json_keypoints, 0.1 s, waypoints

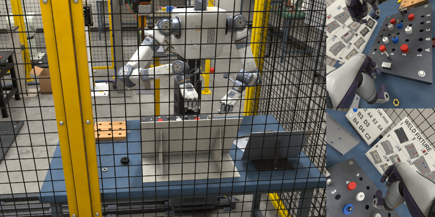R 486 -206 158, 0 -1 -100, 99 14 0, 12, tips 17 27 107, 18 64 108, 6 43 74, -10 41 66, -22 39 60. L 439 -5 91, -12 -7 -99, -48 88 0, 16, tips 16 -22 107, 18 -63 108, 6 -43 74, -10 -41 66, -22 -39 60. Base. Camera 1984 -816 910, -87 27 -42, 29 96 0
{"right": {"points": [486.0, -205.0, 278.1, 470.5, -208.0, 158.1, 501.7, -203.5, 158.1], "thumb": [17.4, 27.1, 106.8], "index": [17.8, 63.8, 108.0], "middle": [6.3, 43.5, 74.1], "ring": [-10.0, 40.6, 65.6], "little": [-21.6, 39.0, 59.7]}, "left": {"points": [453.7, 3.1, 209.5, 430.8, 10.9, 90.6, 447.8, -20.4, 90.6], "thumb": [16.4, -22.3, 106.7], "index": [17.8, -62.5, 107.8], "middle": [6.1, -43.2, 74.3], "ring": [-10.1, -40.6, 65.8], "little": [-21.5, -38.5, 59.7]}, "base": [0.0, 0.0, 0.000]}

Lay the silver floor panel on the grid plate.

{"right": {"points": [493.7, -169.9, 266.1, 479.9, -173.2, 146.1, 508.6, -168.9, 146.2], "thumb": [16.9, 28.3, 105.9], "index": [17.7, 60.2, 107.5], "middle": [6.2, 43.5, 74.2], "ring": [-10.0, 40.6, 65.4], "little": [-21.0, 39.3, 58.2]}, "left": {"points": [509.8, 34.0, 198.6, 484.4, 30.7, 80.5, 504.1, 8.9, 80.5], "thumb": [17.2, -28.5, 105.1], "index": [18.8, -56.5, 105.5], "middle": [6.0, -43.3, 72.9], "ring": [-10.2, -40.2, 65.4], "little": [-20.9, -39.1, 58.8]}, "base": [-0.1, -0.5, 0.000]}
